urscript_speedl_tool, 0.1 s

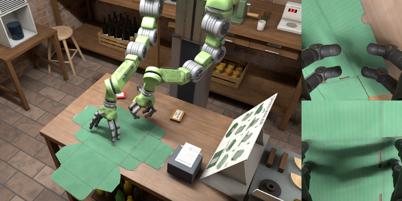R -239 1049 925, -23 92 -31, -81 -1 58, 126, tips 18 -74 147, 18 74 147, -18 74 147, -18 -77 145. L -60 1014 1002, -26 96 -7, 86 26 44, 34, tips 19 28 133, 18 -22 128, -18 -22 128, -18 22 128. Base. Camera 1071, 0 67 74, 100 1 0

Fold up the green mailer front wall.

speedl(in_tool([0.000, 0.000, 0.006, -0.04, 0.01, 0.01]), a=5) # right
rq_move(0) # right
set_thumb([0.000, 0.000, 0.000]) # right
set_index([0.000, 0.000, 0.000]) # right
set_middle([0.000, 0.000, 0.000]) # right
set_ring([0.000, 0.000, 0.000]) # right
speedl(in_tool([0.060, 0.097, 0.069, -0.11, 0.09, -0.10]), a=5) # left
rq_move(175) # left
set_thumb([0.000, -0.013, 0.001]) # left
set_index([0.000, 0.000, 0.000]) # left
set_middle([0.000, 0.000, 0.000]) # left
set_ring([0.000, 0.000, 0.000]) # left
set_base([0.000, 0.000, 0.00])
